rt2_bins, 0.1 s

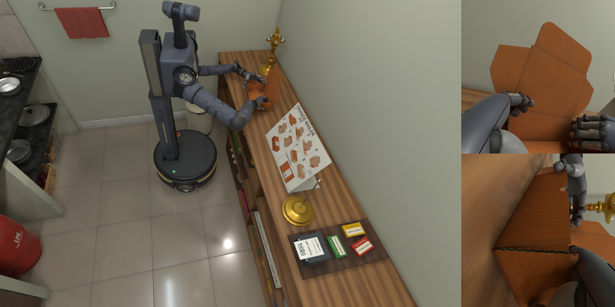R 581 -17 30, 76 7 -65, 2 99 14, 17, tips 13 36 123, 21 70 125, 4 68 124, -13 66 121, -28 69 109. L 522 168 72, 11 -94 -31, -95 -1 -32, 96, tips 15 21 118, 21 -115 119, 4 -116 120, -13 -116 116, -29 -113 96. Base. Camera 189 -1263 1186, 9 59 -80, 100 -6 7

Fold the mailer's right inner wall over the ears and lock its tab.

0 128 128 128 128 128 128 249 128 128 128 128 128 128 128 128 128 128 128 128 128 128 128 128 128 128 128 128 128 0 128 128 128 128 128 128 128 128 128 128 128 128 128 128 128 128 128 128
